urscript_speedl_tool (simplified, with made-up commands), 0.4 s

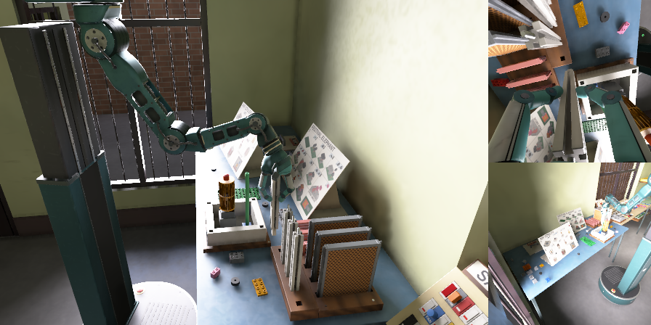R 98 575 914, 1 100 0, -81 1 59, 22, tips 0 -21 151, 16 9 151, -16 9 151. Base. Camera 1565, 0 44 90, 100 1 0

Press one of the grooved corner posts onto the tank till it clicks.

speedl(in_tool([-0.038, 0.128, -0.043, 0.00, 0.02, 0.00]), a=5)
rq_move(243)
set_thumb([0.000, 0.000, 0.000])
set_index([0.001, -0.004, -0.002])
set_middle([-0.003, -0.003, 0.000])
set_base([0.000, 0.000, 0.000])
